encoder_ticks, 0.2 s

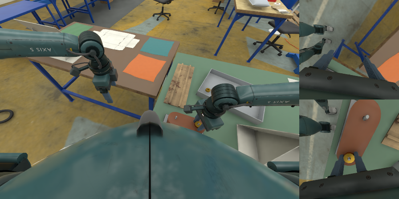R joints 88 59 -118 133 -112 69 156, 299 -216 944, 0 0 -100, 98 21 0, 29. L joints 100 44 -109 113 -88 76 -20, 414 166 1034, 0 0 -100, 100 4 0, 86. Torso joints 503. Base. Head 0 55. Camera 101 0 1420, 57 0 -82, 0 -100 0
3049,2720,709,3561,777,2838,3820,29,3183,2544,811,3333,1045,2915,1822,86,503,0,0,2048,2049,2674

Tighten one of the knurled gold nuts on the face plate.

3049,2720,710,3560,778,2838,3820,0,3183,2544,811,3332,1045,2915,1822,86,503,0,0,2048,2049,2673
